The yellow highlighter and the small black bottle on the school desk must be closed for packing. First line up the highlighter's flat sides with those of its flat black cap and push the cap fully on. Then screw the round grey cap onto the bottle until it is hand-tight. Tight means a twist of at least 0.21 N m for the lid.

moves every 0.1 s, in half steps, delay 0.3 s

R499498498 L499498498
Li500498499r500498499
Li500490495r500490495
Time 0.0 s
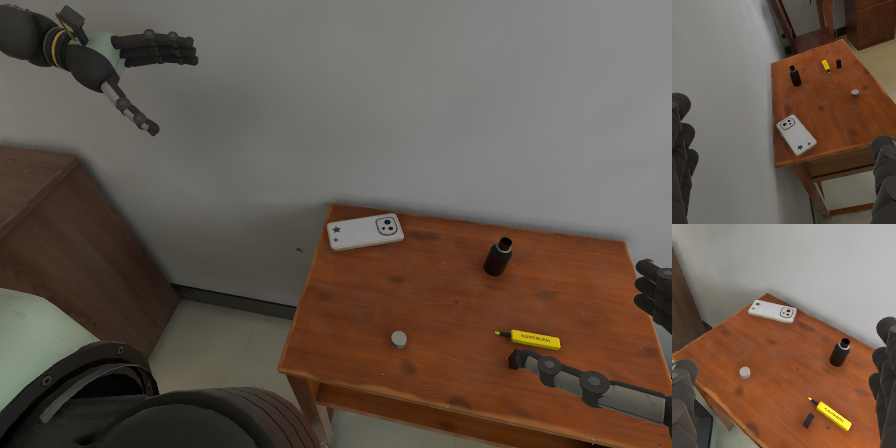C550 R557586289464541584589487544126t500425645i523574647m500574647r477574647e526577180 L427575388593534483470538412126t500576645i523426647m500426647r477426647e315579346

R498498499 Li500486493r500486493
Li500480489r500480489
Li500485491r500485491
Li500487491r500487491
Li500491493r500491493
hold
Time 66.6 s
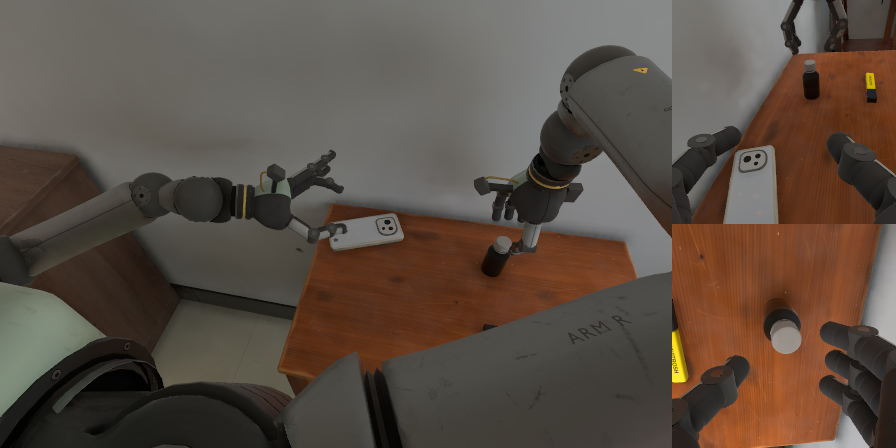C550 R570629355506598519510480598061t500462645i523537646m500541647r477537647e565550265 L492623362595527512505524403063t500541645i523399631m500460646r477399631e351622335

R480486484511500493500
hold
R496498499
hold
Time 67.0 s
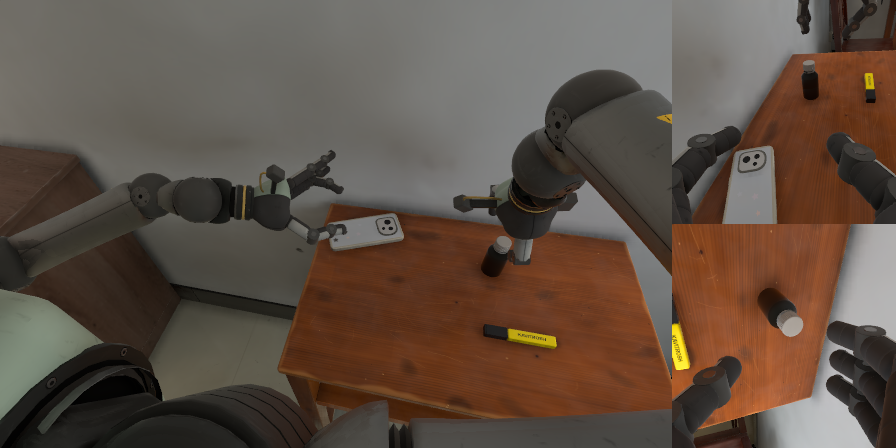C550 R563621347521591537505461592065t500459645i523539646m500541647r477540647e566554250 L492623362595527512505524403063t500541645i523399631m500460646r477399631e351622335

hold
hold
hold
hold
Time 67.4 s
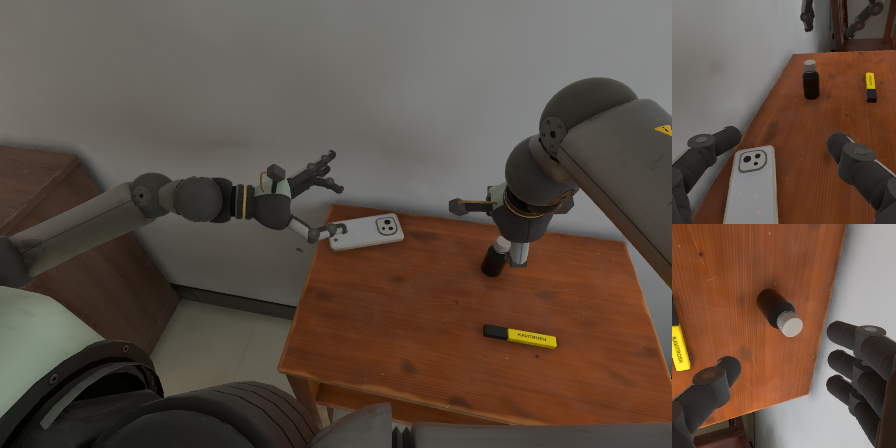C550 R563621347521590537505461592064t500458645i523539646m500540647r477540647e566554250 L492623362595527512505524403063t500541645i523399631m500460646r477399631e351622335

hold
hold
hold
hold
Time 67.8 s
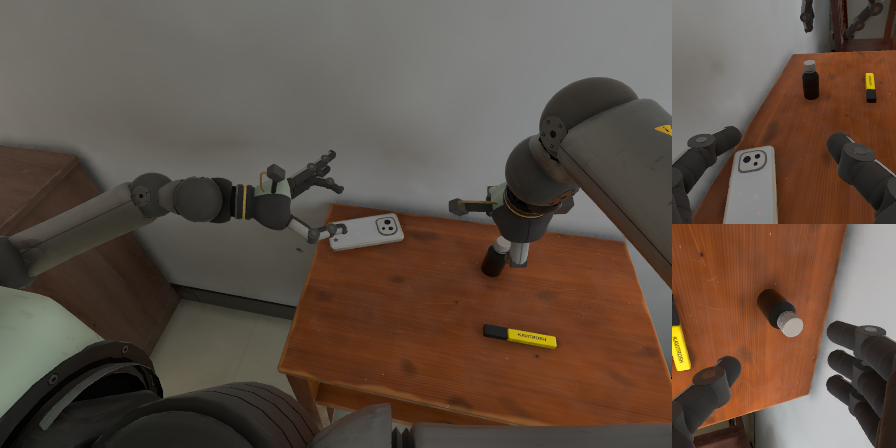C550 R563621347521590537505461592064t500458645i523539646m500540647r477540647e566554250 L492623362595527512505524403063t500541645i523399631m500460646r477399631e351622335

hold
hold
hold
hold
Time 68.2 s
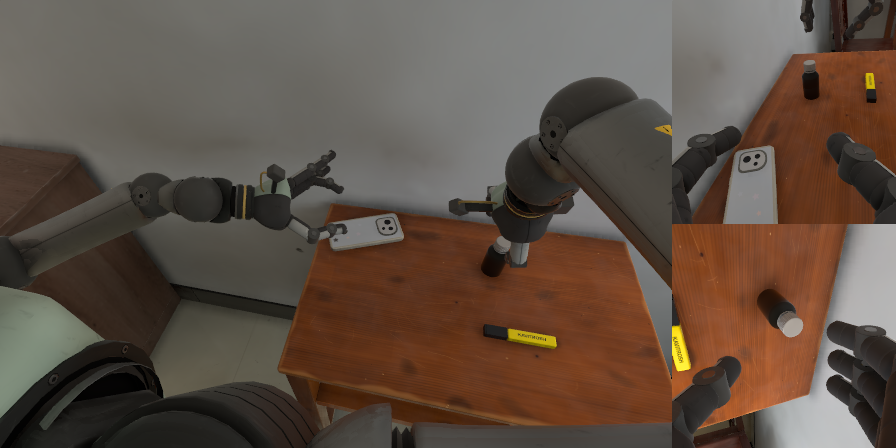C550 R563621347521590537505461592064t500458645i523539646m500540647r477540647e566554250 L492623362595527512505524403063t500541645i523399631m500460646r477399631e351622335

done
